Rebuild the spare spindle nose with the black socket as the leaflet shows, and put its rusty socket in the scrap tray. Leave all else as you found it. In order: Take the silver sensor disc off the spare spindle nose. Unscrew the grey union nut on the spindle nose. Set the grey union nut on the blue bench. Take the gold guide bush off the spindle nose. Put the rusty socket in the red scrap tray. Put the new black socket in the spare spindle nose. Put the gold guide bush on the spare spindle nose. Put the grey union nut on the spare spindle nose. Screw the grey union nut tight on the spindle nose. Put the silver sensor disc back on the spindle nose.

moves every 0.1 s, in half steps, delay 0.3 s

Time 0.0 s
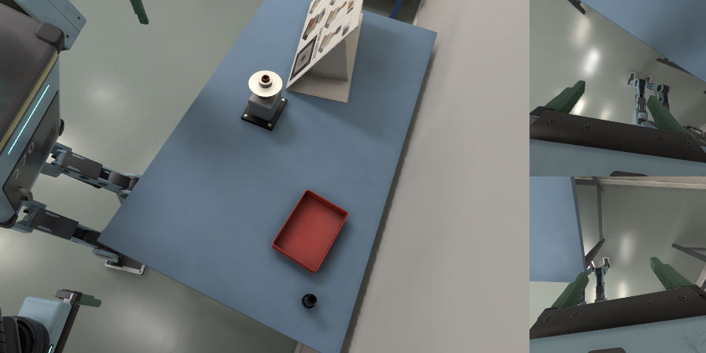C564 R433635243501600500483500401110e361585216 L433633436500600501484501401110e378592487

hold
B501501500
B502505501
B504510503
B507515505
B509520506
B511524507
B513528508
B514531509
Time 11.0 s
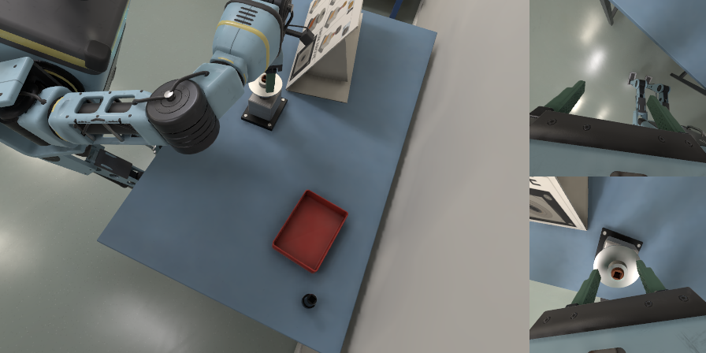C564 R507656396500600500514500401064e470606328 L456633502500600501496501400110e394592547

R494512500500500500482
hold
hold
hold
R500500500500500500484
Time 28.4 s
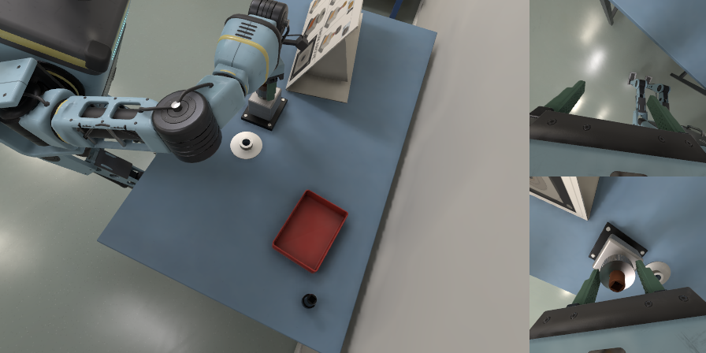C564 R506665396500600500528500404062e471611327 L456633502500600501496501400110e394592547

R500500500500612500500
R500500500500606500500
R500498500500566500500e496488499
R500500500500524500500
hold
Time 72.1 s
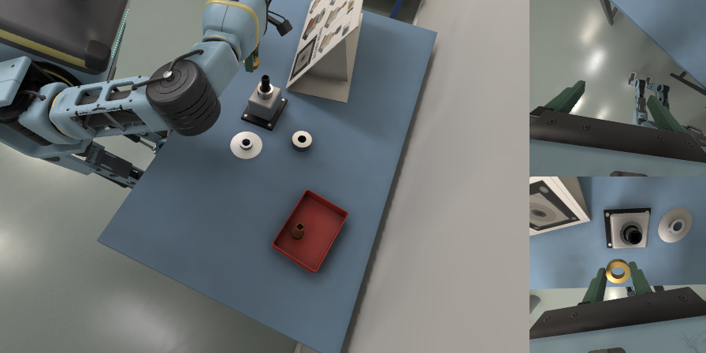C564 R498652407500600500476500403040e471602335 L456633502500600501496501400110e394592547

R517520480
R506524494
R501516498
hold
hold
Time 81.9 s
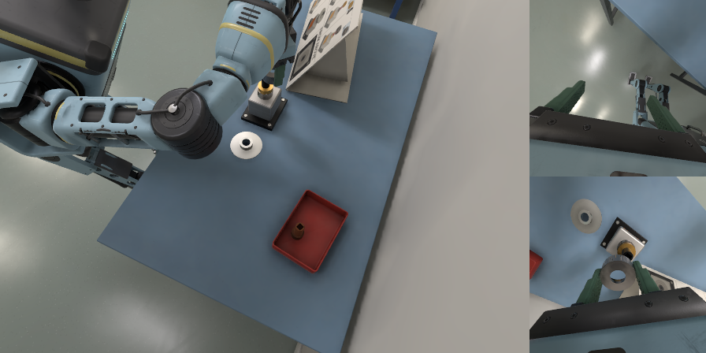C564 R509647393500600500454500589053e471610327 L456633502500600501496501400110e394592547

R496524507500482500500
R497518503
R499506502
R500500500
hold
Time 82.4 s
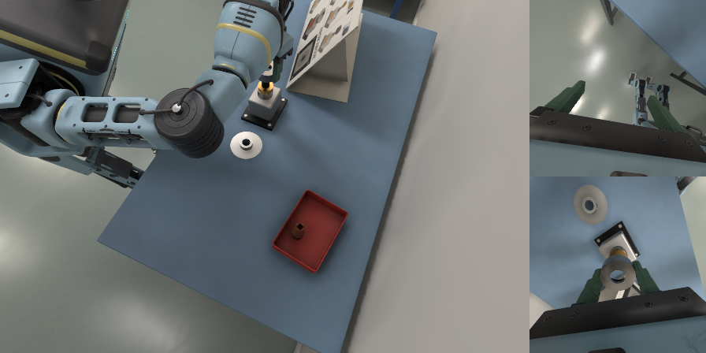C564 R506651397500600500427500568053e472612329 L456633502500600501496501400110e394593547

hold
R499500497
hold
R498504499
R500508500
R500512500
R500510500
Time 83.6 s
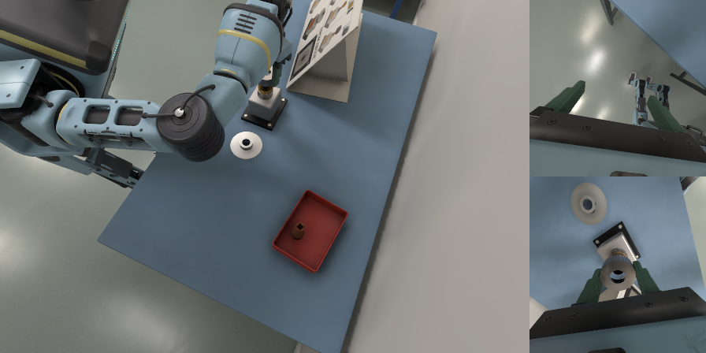C564 R506655397500600500427500568053e472614328 L456633502500600501496501400110e394593547

R500510500
R498510499
R498510499
R500510500
R500510500
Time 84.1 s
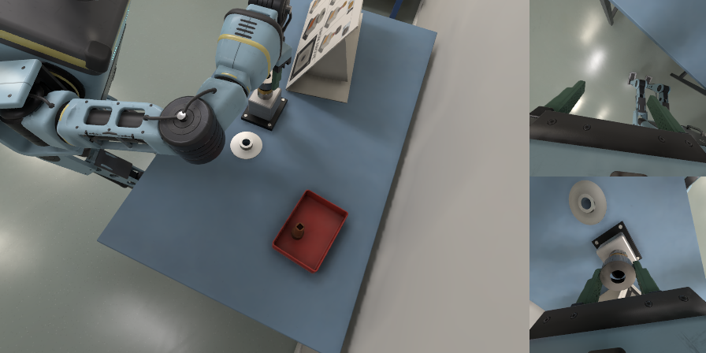C564 R506658397500600500427500568053e472616328 L456633502500600501496501400110e394593547

R500510500
R501508498
R500508500
R500510500
R500512500
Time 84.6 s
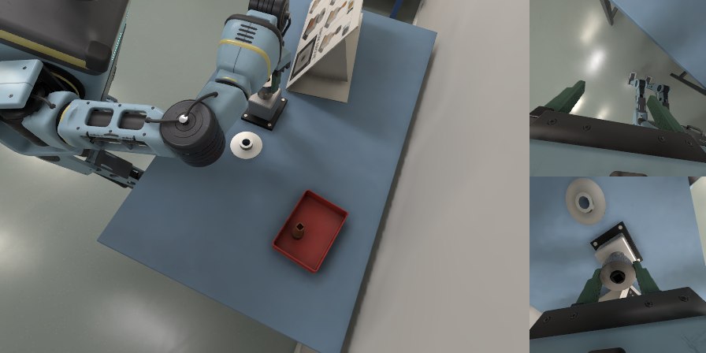C564 R506661397500600500427500568053e473617327 L456633502500600501496501400110e394593547

R500510500
R500510500
R500508500
R500508500
hold
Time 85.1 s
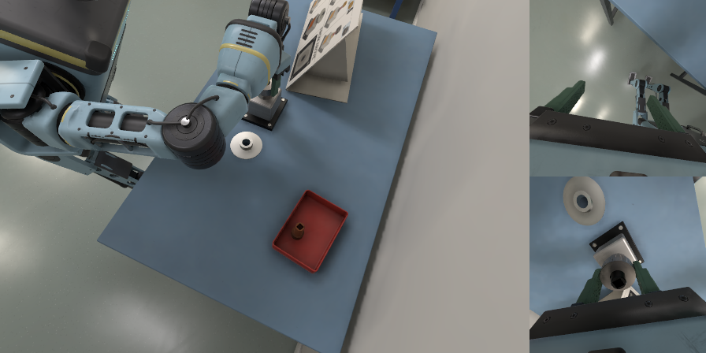C564 R506663396500600500427500568053e473619327 L456633502500600501496501400110e394593547

hold
R500508500500544500490e500496500
R500508500500588500500e499492497
R500508500498606499500e499496497
R501506498497610501500e500498500
R503500499499610502500
R503500499500608500500e499494497
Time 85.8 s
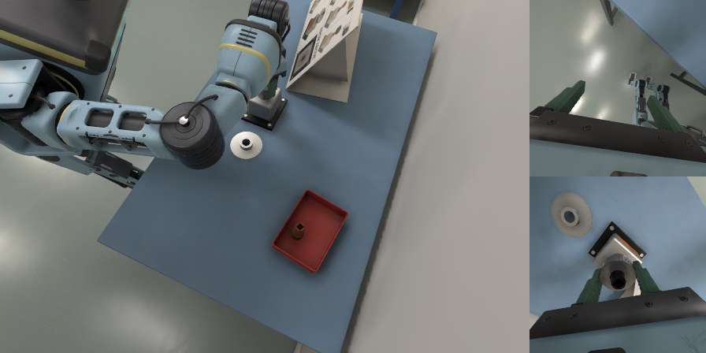C564 R506664397500600501460499592053e472618327 L456633502500600501496501400110e394592547

R503500499498608499500
R503500499498610499500e498490499
R501500498498610499500
R501500496497608501500
R501500496499608502500e499488502
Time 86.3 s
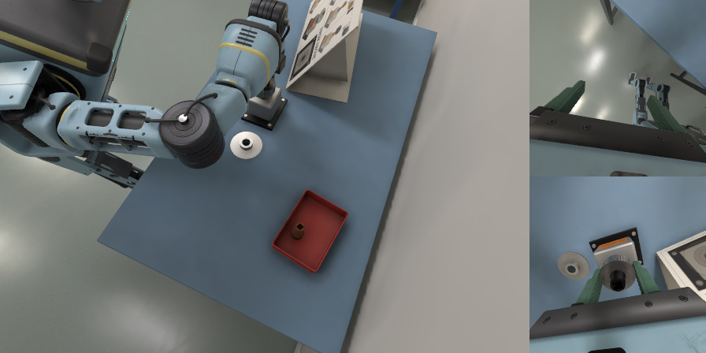C564 R506664397500600500556500583053e472618327 L456633502500600501496501400110e394593547

R501500498499608502500
R501500498497608501500
R501500498497608501500e501490503
R501500498499608502500
R501500498499608502500
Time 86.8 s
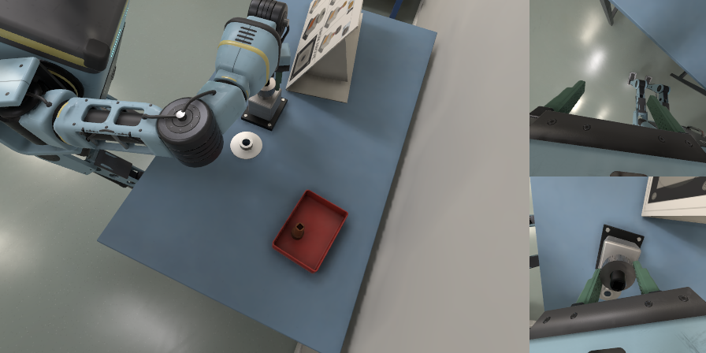C564 R506664397501600501600499498053e472615326 L456633502500600501496501400110e394592547

R501500498499610502500e497488501
R501500498499610502500
R501500498499608502500
R501500498499608502500e499488504
R501500498501608503500
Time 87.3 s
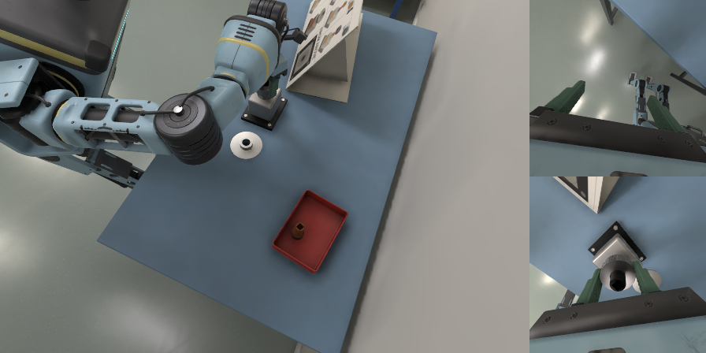C564 R506665397501600500551499414053e472613327 L456633502500600501496501400110e394592547

R501500498499608502500
R501500498500608500500e497486501
R501500498500608500500
R501500498500608500500e497486501
R501500498500610500500
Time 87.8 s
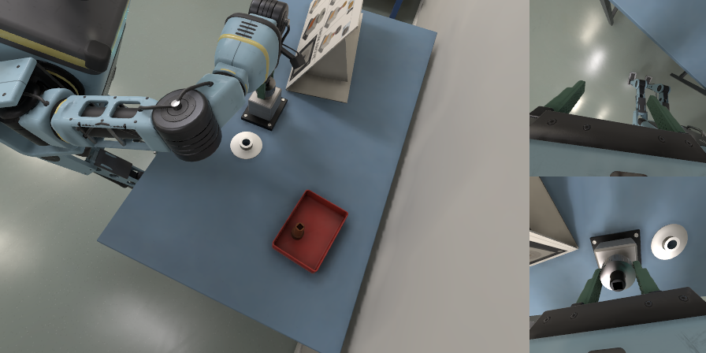C564 R506665397500600500456500410053e471610327 L456633502500600501496501400110e394592547

R501500498499610502500e497484503
R501502498499600502510
R501502498497562501509
hold
R500498500500500500500
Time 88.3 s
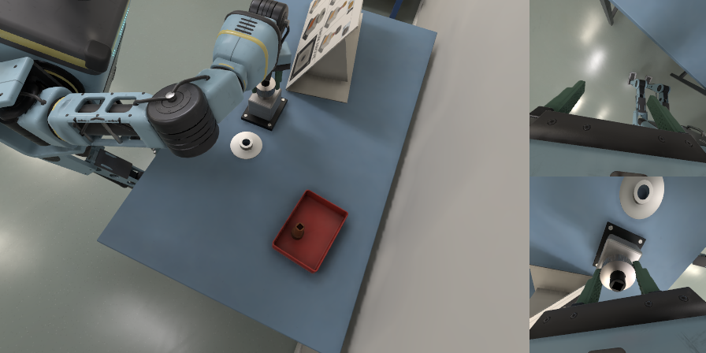C564 R506665397500600501401500489053e470607327 L456633502500600501496501400110e394592547

R500498500500490500500
R500500500500454500500
R499502502500414500500e502506501
R500500500500394500500
R500500500500390500500
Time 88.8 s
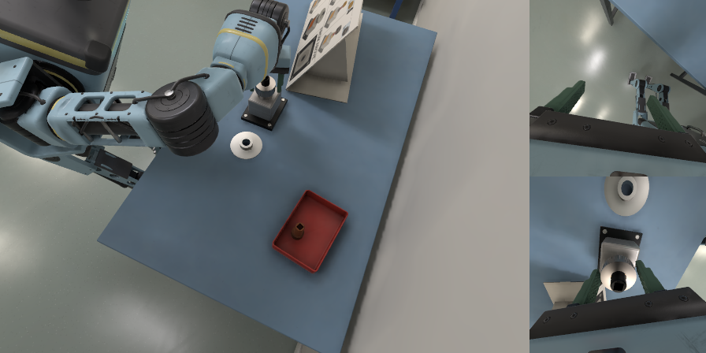C564 R506665396500600500400500500062e470606327 L456633502500600501496501400110e394592547

R500502500502388501500e502516494
R500500500502386501500
R500500500501386498500
R500500500501388498500e502508501
R500500500500388500500
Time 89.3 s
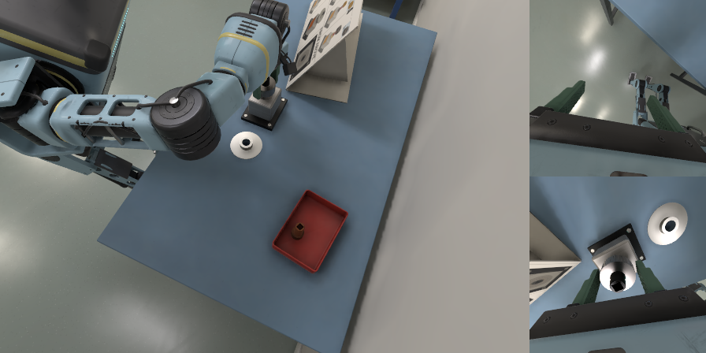C564 R506665396500600500445500417062e471609327 L456633502500600501496501400110e394592547

R500500500500388500500
R500500500500388500500e502508501
R500502500500388500500
R500500500500386500500
R500502500500386500500e501508498
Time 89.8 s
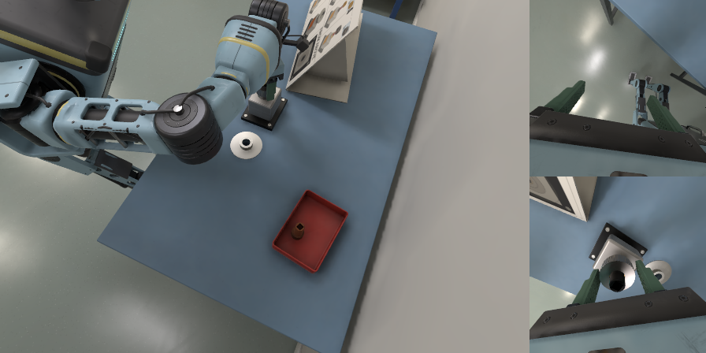C564 R506665397500600500544500410062e472613327 L456633502500600501496501400110e394593547

R500498500502388501500
R500498500502388501500
R500500500501388498500e501508498
R500502500501386498500
R500500500500386500500
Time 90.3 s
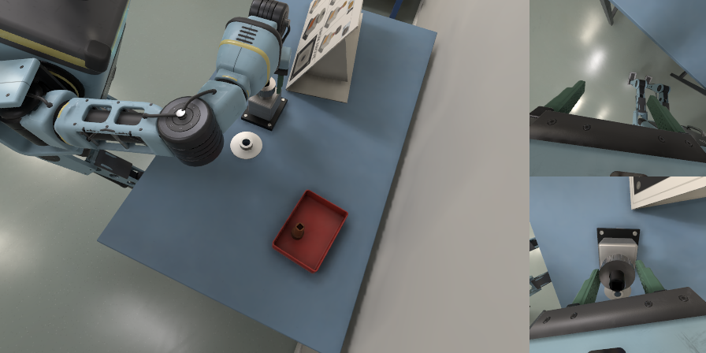C564 R506665396499600500600501493062e472615327 L456633502500600501496501400110e394592547

R500500500500388500500e500502500
R500500500502388501500
R500500500502388501500
R500502500501388498500e501508498
R500500500501394498500
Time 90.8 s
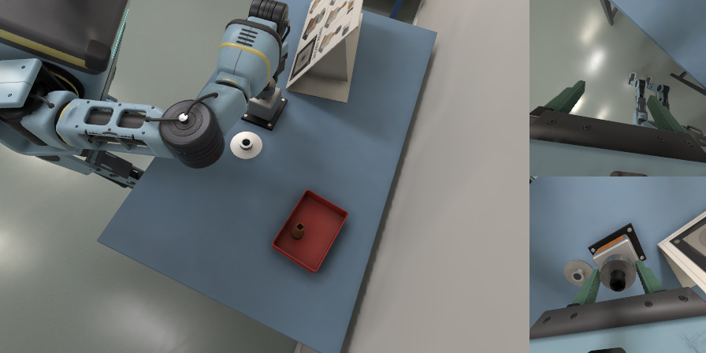C564 R506665396500600500556500583062e472617327 L456633502500600501496501400110e394592547

R500498500500434500500
R502500501500476500500
hold
R500500500
R498500499500500500484
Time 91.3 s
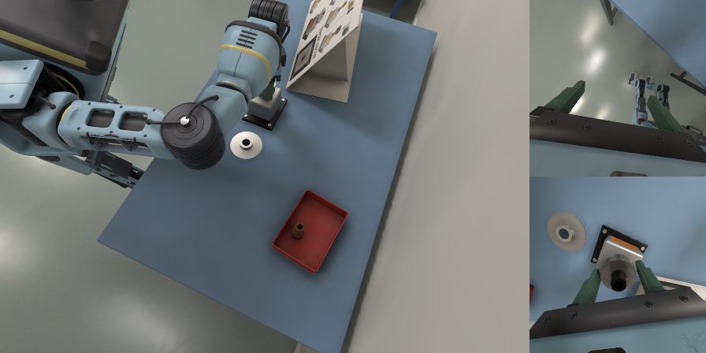C564 R506665396500600500478500598062e473619327 L456633502500600501496501400110e394593547

R500500500500502500500
R500500500
R501500498500504500500
R501500498500512500500
R501500498500546500500e499494497
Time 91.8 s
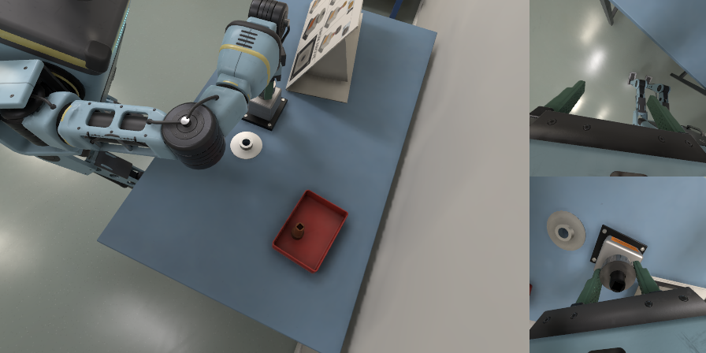C564 R506665397500600500478500598054e473619327 L456633502500600501496501400110e394593547

R501500498500584500490
R501500498500606500500e499492497
R501500498500612500500
R501500498499612502500
R501500498499614502500e499490502
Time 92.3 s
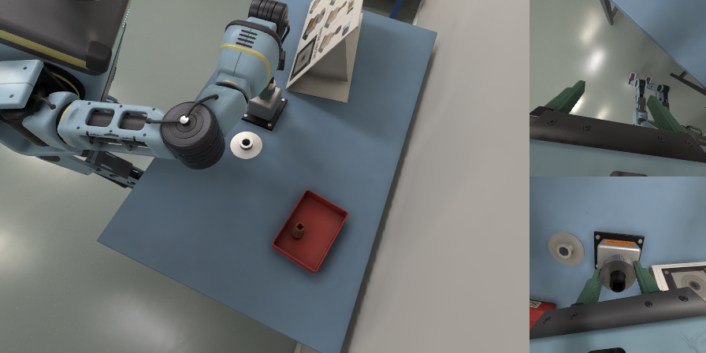C564 R506665397500600500521500598054e473618327 L456633502500600501496501400110e394593547

R501500498497614501500
R501500498497612501500
R501500498497612501500e499492502
R501500498499614502500
R501500498499614502500e499486502
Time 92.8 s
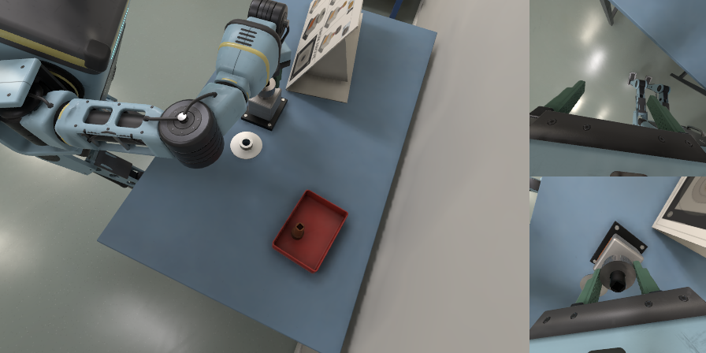C564 R506665397500600501595499531054e472616326 L456633502500600501496501400110e394592547

R501500498499612502500
R501500498499612504500
R501500498499614504500e497490501
R501500498499614502500
R503500499500614500500
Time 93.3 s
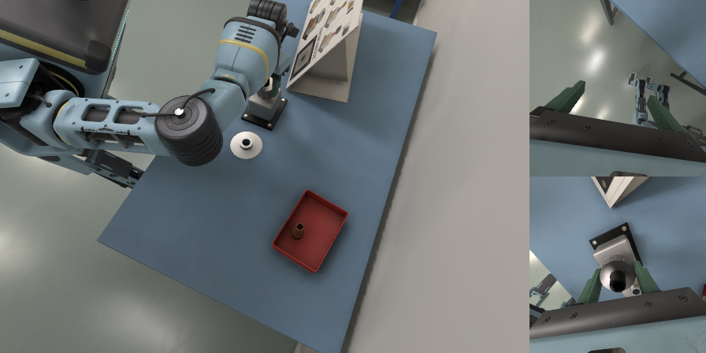C564 R506665397501600500575499434054e472614326 L456633502500600501496501400110e394592547

R503500499500612500500e496486499
R503500499500612500500
R503500499499614502500
R503500499499614502500e497488501
R501500498500614500500
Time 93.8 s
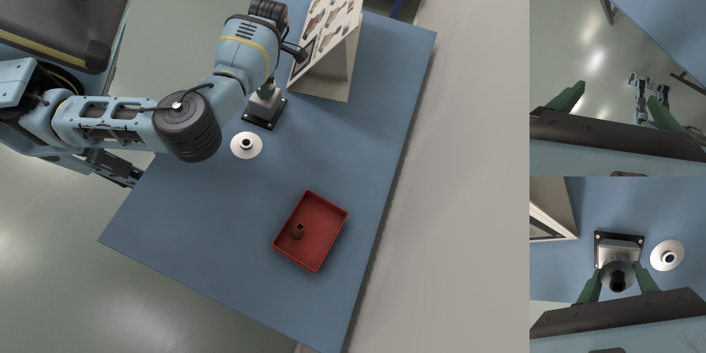C564 R506665397500600500481500402054e471611327 L456633502500600501496501400110e394592547

R501500498498612499500e496482501
R501500498497612501500
R501500498499606502510e496480505
R501500498499566502508
hold
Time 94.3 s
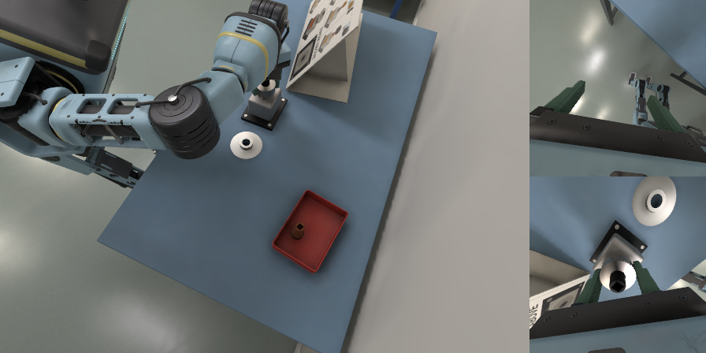C564 R506665397500600500405500468054e471608327 L456633502500600501496501400110e394592547

R500500500
R500500500500490500500
R500500500500452500500
R500500500500414500500
R500500500500396500500
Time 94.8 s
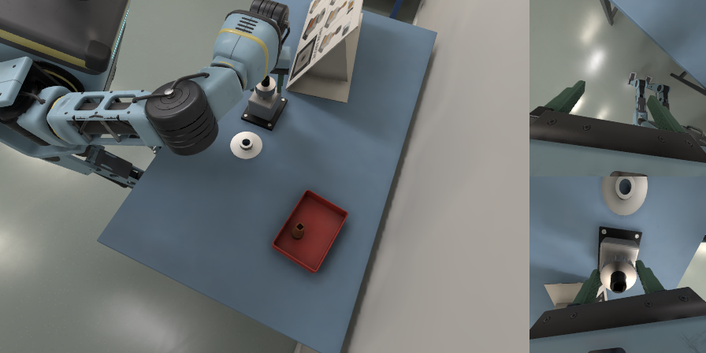C564 R506665396500600500400500506062e470605327 L456633502500600501496501400110e394592547

R501500498501390498500e503510499
R500500500501386498500
R500500500500386500500
R500500500500388500500e504514501
R500500500502388501500
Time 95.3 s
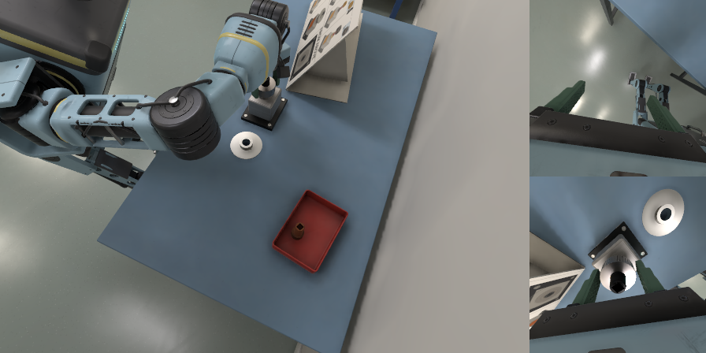C564 R506665396500600500429500430062e471609327 L456633502500600501496501400110e394593547

R500500500500388500500e502508501
R500502500500388500500
R499500502500386500500e502510501
R500500500500386500500
R500500500500388500500e501504498
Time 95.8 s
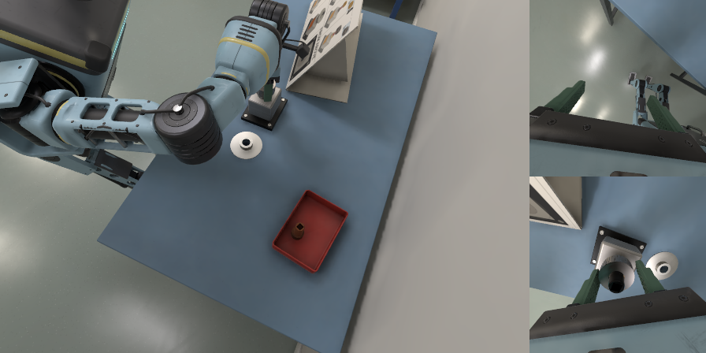C564 R506665396500600500524500403062e472612327 L456633502500600501496501400110e394592547

R500500500502388501500
R500500500503388499500
R500500500501388498500e501508498
R500500500500386500500
R500500500500386500500e501504503
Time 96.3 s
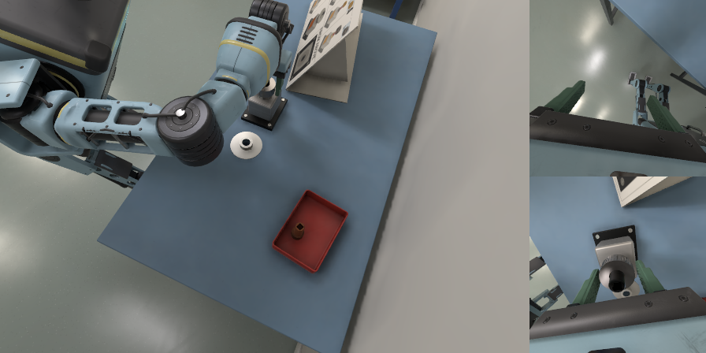C564 R506665396500600500596500473062e472615327 L456633502500600501496501400110e394592547

R500502500500388500500
R500500500501388498500
R500500500502388501500e500504500
R500500500500388500500
R500500500501386498500
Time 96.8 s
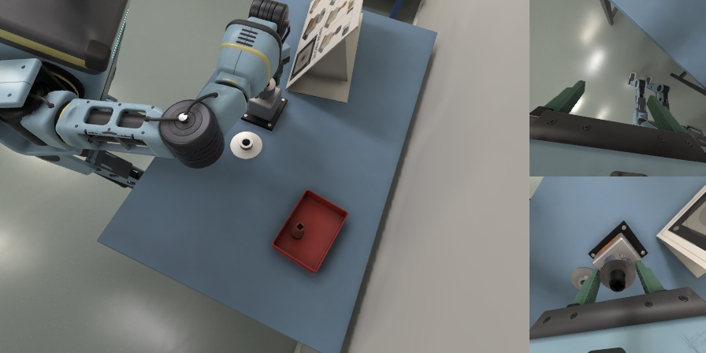C564 R506665396500600500572500569062e472617327 L456633502500600501496501400110e394592547

R500502500500386500500
R501498498502388501500e501504498
R500500500502396501500
R500500500501434498500
R499498502501474498500
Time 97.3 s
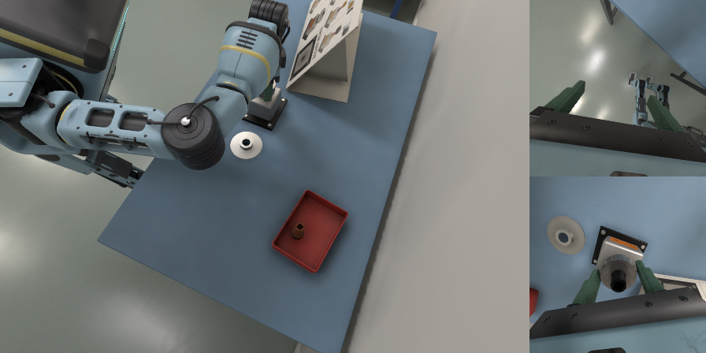C564 R506665396500600500476500597062e473619327 L456633502500600501496501400110e394592547

R500500500500496500500
hold
R500502500500502500484
hold
R500500500500502500500
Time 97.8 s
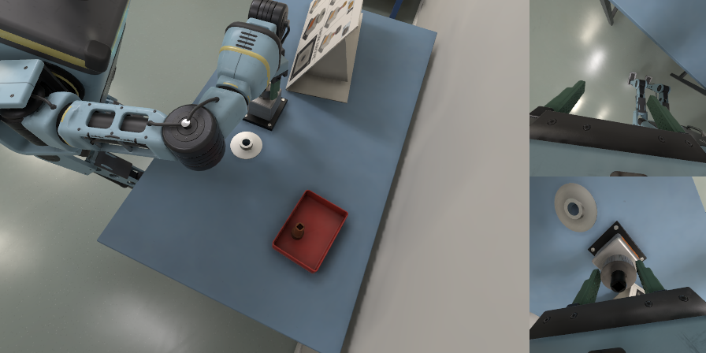C564 R506665396500600500440500580062e473620327 L456633502500600501496501400110e394592547

R503500499500504500500
R501500498500512500500
R501500498500546500500e500494500
R501500498499584502490
R501500498499606502500e499488502
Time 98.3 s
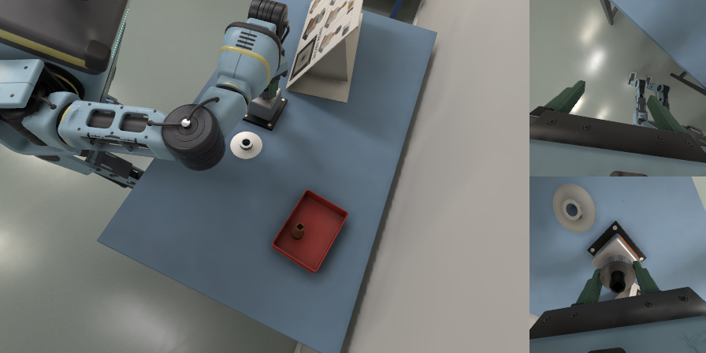C564 R506665397500600500442500581053e473620327 L456633502500600501496501400110e394592547

R503500499499612502500
R503500499498614499500
R503500499498614499500
R501500498497614501500e498488499
R501500498497614501500
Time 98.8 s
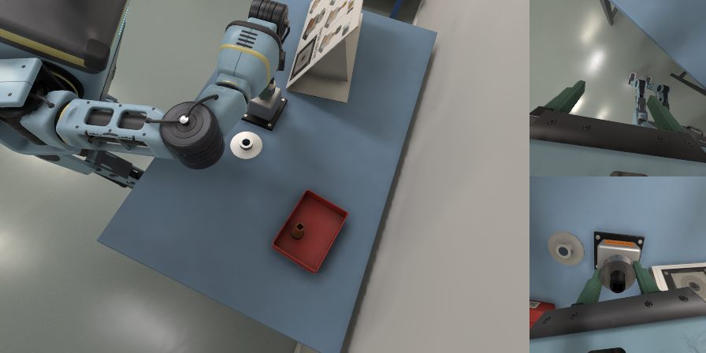C564 R506665397500600501520500598053e472618327 L456633502500600501496501400110e394592547

R501500498497614501500
R501500498497614501500e499490502
R501500498499614502500
R501500498499614502500
R501500498499612502500e499490502
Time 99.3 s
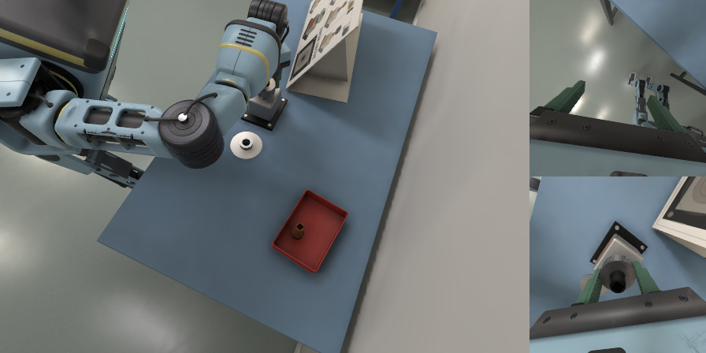C564 R506665397501600500595499532053e472617326 L456633502500600501496501400110e394592547

R501500498499612502500
R501500498499614502500
R501500498499614502500e499490502
R501500498499614502500
R501500498499614502500e496488499
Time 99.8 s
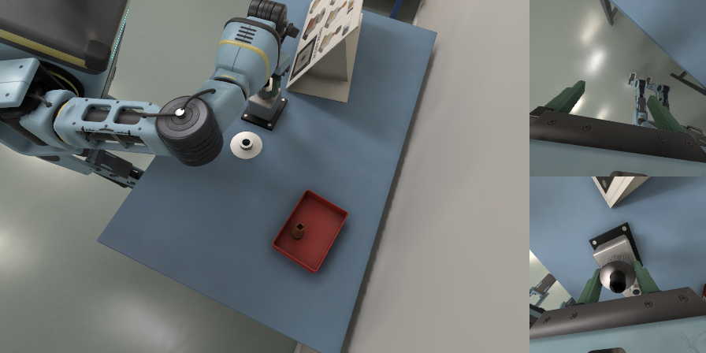C564 R506665397501600500575499434053e472614327 L456633502500600501496501400110e394592547

R501500498499614502500
R501500498499614502500e496486499
R501500498500614500500
R501500498500614500500
R501500498499614502500e497482503
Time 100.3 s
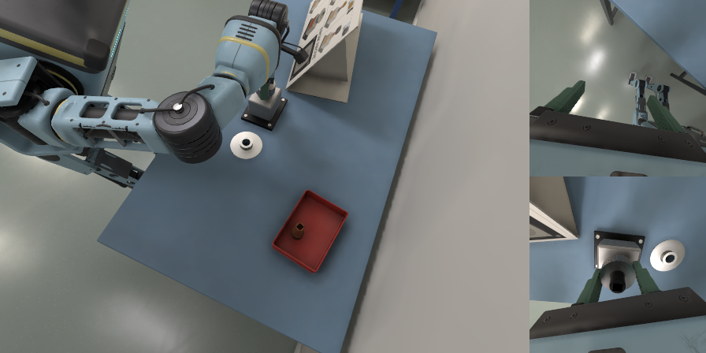C564 R506665397500600500480500402053e472612327 L456633502500600501496501400110e394592547

R501500498497614501500
R501500498497614501500
R501500498497604501510
R501500498499564502509
hold
